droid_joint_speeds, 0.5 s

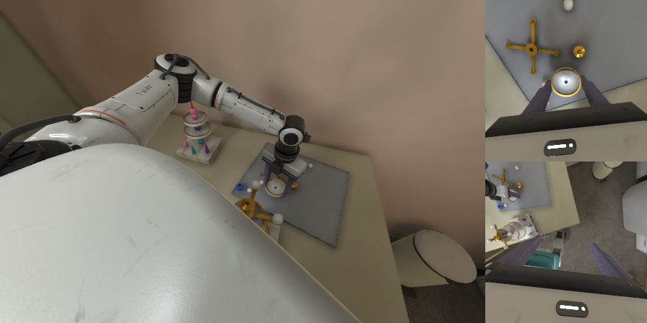R joints 157 38 -115 101 -37 102 -123, 326 -182 474, 0 0 -100, 0 -100 0, 128. L joints 88 42 -109 102 85 -71 63, 446 197 48, 0 0 -100, 3 -100 0, 72. Torso joints 356. Base. Head 45 49. Camera 126 55 562, 47 46 -75, 70 -71 0

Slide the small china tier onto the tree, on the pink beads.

[0.00, 0.00, 0.00, 0.00, 0.00, 0.00, 0.00, 0.00, 0.34, 0.54, 0.02, 0.19, 0.21, -0.25, -0.29, 0.51, -0.001, 0.000, 0.000, 0.000, 0.00, 0.00]
